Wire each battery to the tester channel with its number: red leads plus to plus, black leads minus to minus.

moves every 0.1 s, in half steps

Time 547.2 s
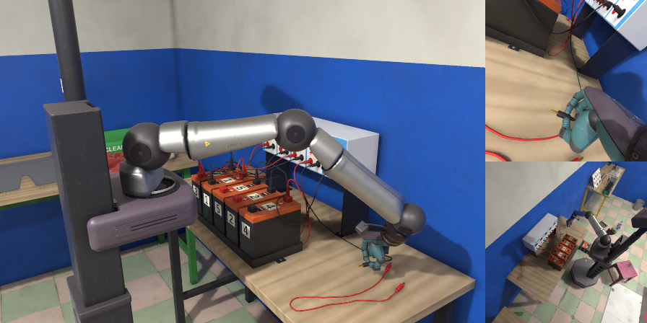C519 R586663491493600499487500599000t517536605i519556608m507545562r490542556l478542551e528560471

R501346550490476502500e485404546
R498342562489472500500e480406568
R491342568490468493500
R482344573492466488500
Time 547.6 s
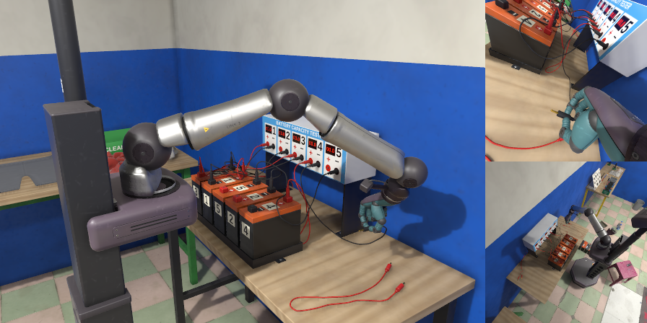C519 R586639500495600493472506596000t517536605i519556608m507545562r490542556l478542551e525544480

R475348574495466481500
R467352573497464477500
R456356573501462472500
R448360571504460469500e417378528
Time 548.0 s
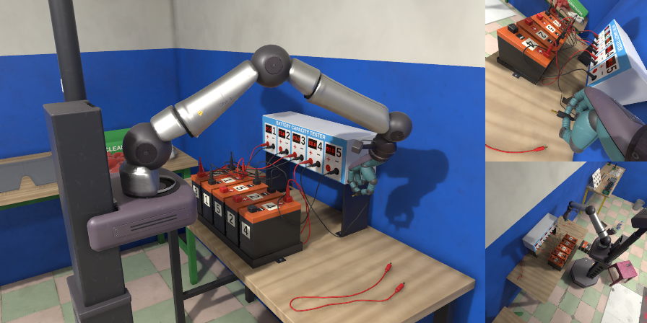C519 R582616511510599492455512589000t517536605i519556608m507545562r490542556l478542551e516525489

R441364568508460466500e408380513
R432370563512460466500
R424378557517458466500
R417384552521456465500
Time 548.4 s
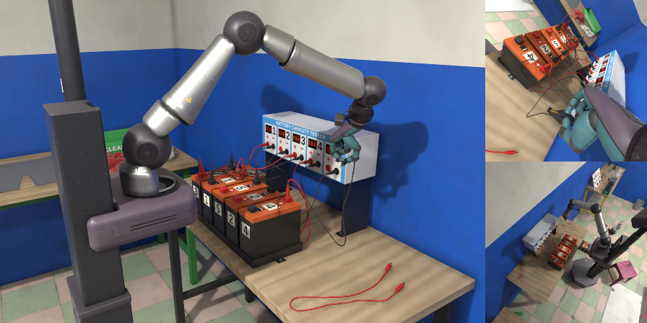C519 R572596522529596503439516578000t517536605i519556608m507545562r490542556l478542551e500507490

R411394545526456465500
R407402539532456466500
R404414531536456467500
R403424524540454471500
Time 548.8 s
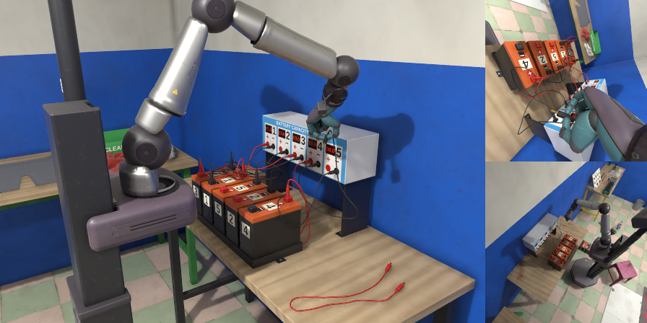C519 R559581529542587527425517564000t517536605i519556608m507545562r490542556l478542551e484494485

R402436517542454472500
R402446511545456476500
R400456505548456479500
R400468499550456484500
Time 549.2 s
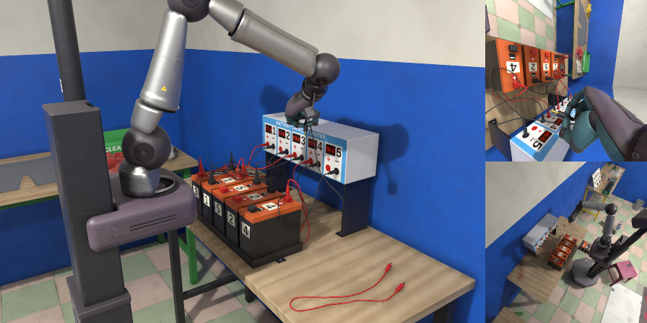C519 R544572532542571556414513549000t517536605i519556608m507545562r490542556l478542551e472488479

R400480495553456488500
R403492489554456490500
R403508483555456493500e519508465
R405522479556458496500e541518461
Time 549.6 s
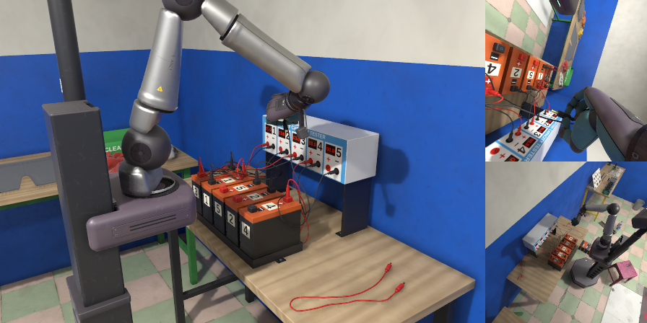C519 R528570531529550582405507530000t517536605i519556608m507545562r490542556l478542551e470487475

R407540474555458497500
R410558471554460501500
R416580467553462503500
R423604467548466505500
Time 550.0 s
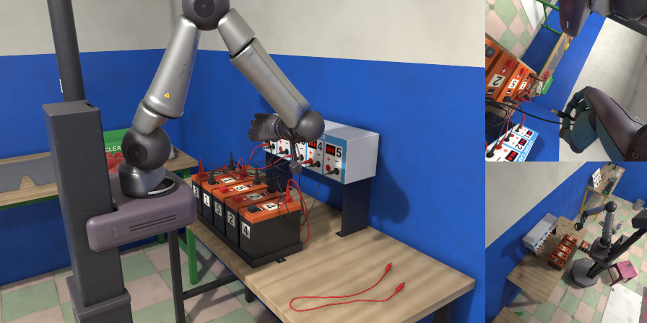C519 R515577527512527595401501512000t517536605i519556608m507545562r490542556l478542551e481492469

R433626467539472506500
R445638470531480504500
R459640478
R471630486510494502500
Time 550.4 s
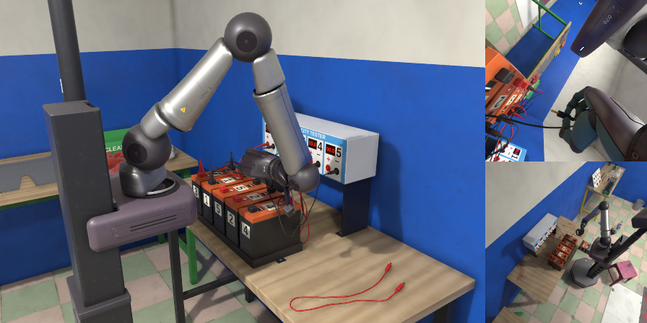C519 R506599523499508600400497499000t517536605i519556608m507545562r490542556l478542551e502509463

R482606492e573584496
R489578495
R494550498
R496528498
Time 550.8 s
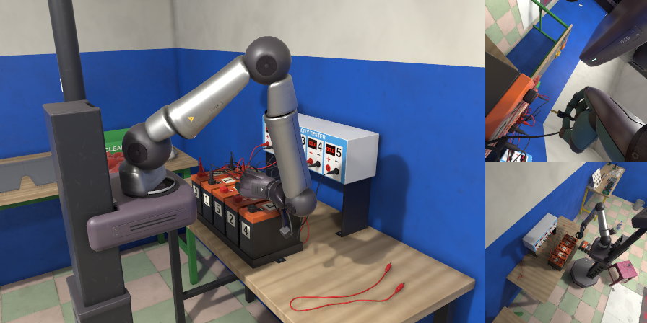C519 R504612522498507600400496499000t517536605i519556608m507545562r490542556l478542551e512520462

hold
hold
R498502499
hold
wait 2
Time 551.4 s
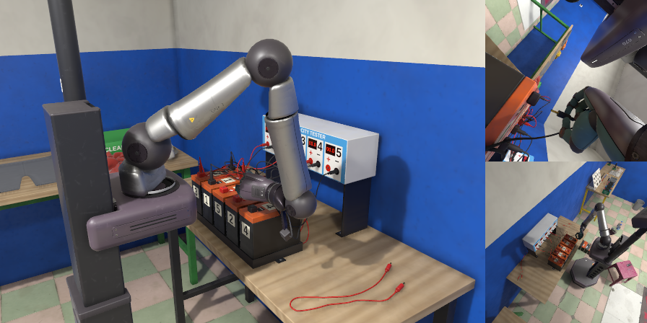C519 R504613522498507600400496499000t517536605i519556608m507545562r490542556l478542551e513522462

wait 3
R498500499
hold
hold
R499512497498500506500
R500526496496500509500
R500536496494500515500
R501538498494500515500
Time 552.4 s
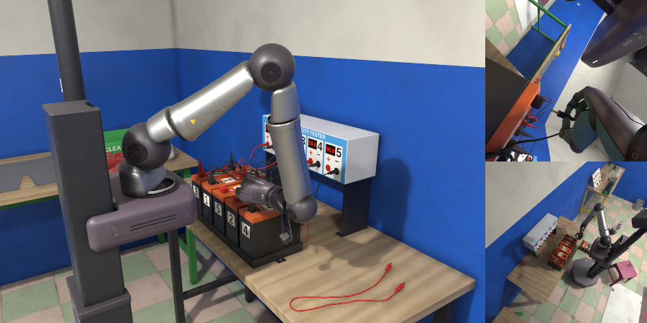C519 R505616521498509600400492499000t517536605i519556608m507545562r490542556l478542551e515525462

R501534498495500511500
R500528500
R498520499
hold
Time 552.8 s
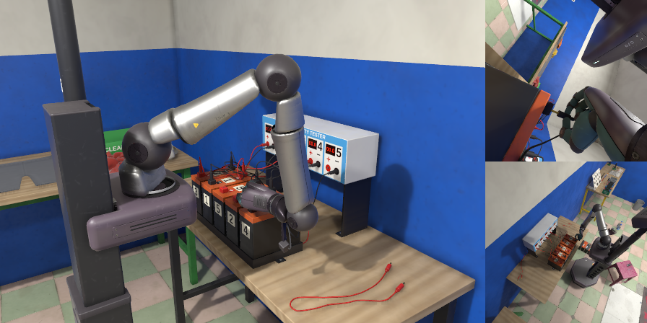C519 R505620521498510599401487499000t516536605i519556608m507545562r490542556l478542551e518530463

hold
hold
R500506500
hold
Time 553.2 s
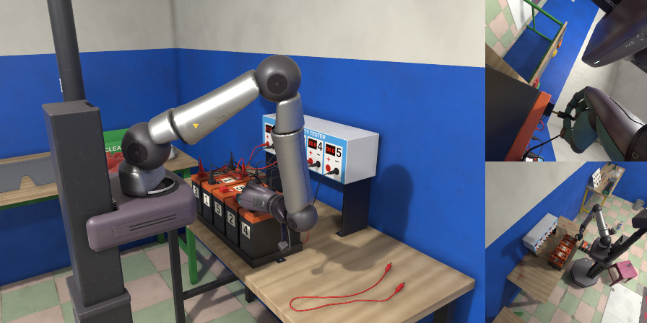C519 R505621521497511599401487499000t515537605i519556608m507545562r490542556l478542551e518530463

hold
R500500500
R501492498
R501478498
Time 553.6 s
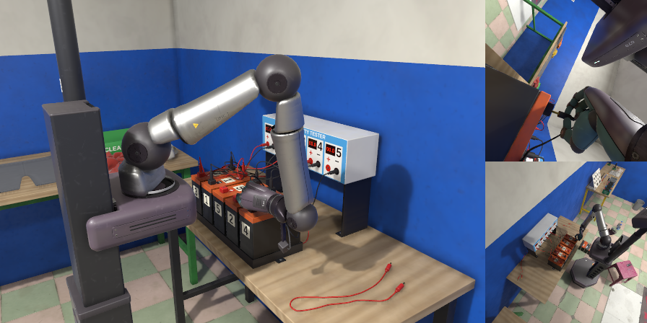C519 R505621521498511599401487499000t515537605i519556608m507545562r490542556l478542551e518529463

R498464499
R498456499500500500500
R496458500
hold
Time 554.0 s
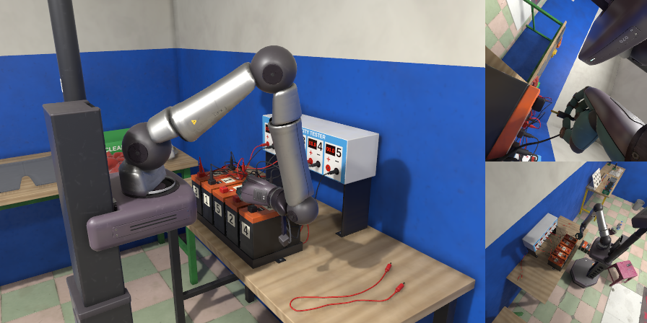C519 R505615521498511599401487499000t516537605i519556608m507545562r490542556l478542551e515524463

R498484499
hold
R498496499
hold
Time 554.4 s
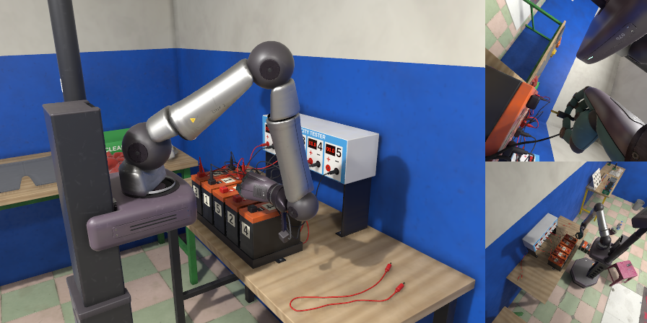C519 R505613521498511599401487499000t516537605i519556608m507545562r490542556l478542551e514523463

hold
R499512497501500503500
R500526496500500504500
R502536494501500509500
R502538496501500509500
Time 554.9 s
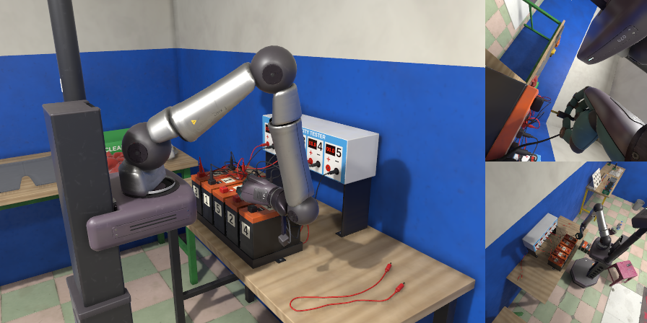C519 R505616521497511599401486499000t516537605i519556608m507545562r490542556l478542551e516526463

R499534497
R498526499
R498518499
hold
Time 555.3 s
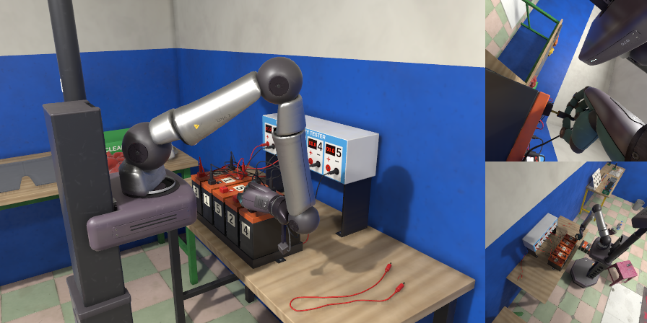C519 R505621521497510599402482499000t516537605i519556608m507545562r490542556l478542551e519531463

Rt506522486i505478482r500501499
hold
hold
R498498499
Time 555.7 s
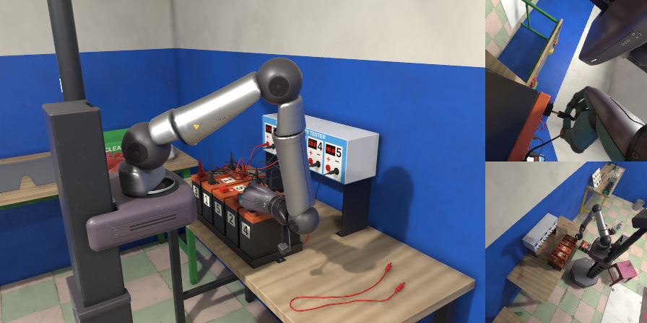C519 R505621521497510599402482499000t515537605i519556608m507545562r490543556l478542551e519531463

R498492499
R497490501
R496490505
R493494506
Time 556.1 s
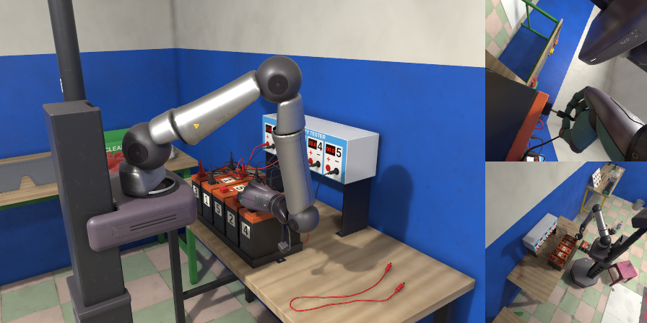C519 R505620521497511599402482499000t517536605i519556608m507545562r490543556l478542551e518530463

R493500506
R496506505
R497510503
R497510501
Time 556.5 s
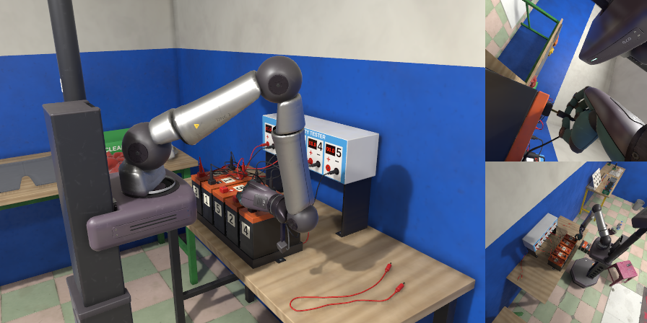C519 R505620522497511599402482499000t517536605i519556608m507545562r490543556l478542551e519531463

R498508499
hold
hold
hold
